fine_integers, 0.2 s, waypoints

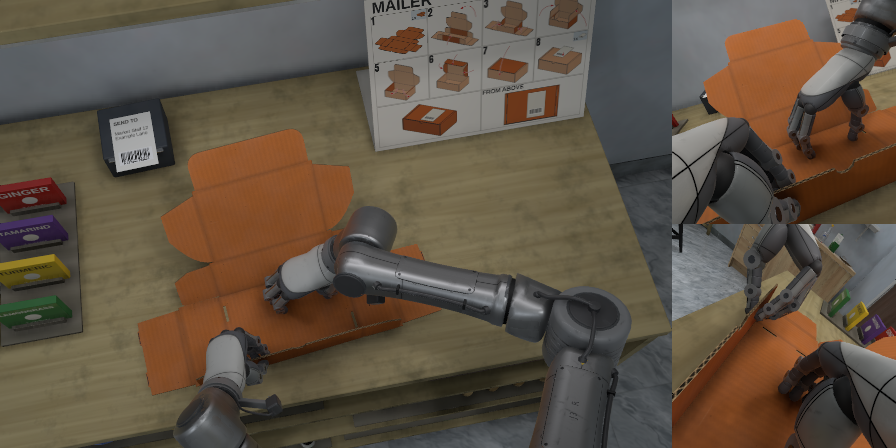R 590 -97 18, 2 1 -100, 1 100 1, 66, tips 12 10 134, 24 92 135, 6 92 135, -11 94 131. L 497 -4 53, 12 -36 -92, -99 -10 -9, 0, tips 17 -38 132, 25 -51 134, 6 -52 134, -11 -52 131. Base. Camera 162 -68 1298, 40 -8 -91, -20 -98 0
58967,-9716,1818,161,31227,85,6555,1200,1034,13381,2444,9169,13519,637,9249,13508,-1129,9410,13143,49691,-423,5286,21421,-19692,5017,0,1664,-3796,13232,2481,-5105,13387,592,-5158,13391,-1082,-5155,13127,0,0,0

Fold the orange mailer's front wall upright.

58913,-9921,784,311,31305,51,6722,1204,1003,13429,2428,9075,13502,613,9333,13560,-1123,9394,13137,49357,-571,5003,21493,-19837,5350,0,1933,-6453,12134,2064,-3757,12671,560,-4497,13047,-1068,-4578,12831,22,-88,5
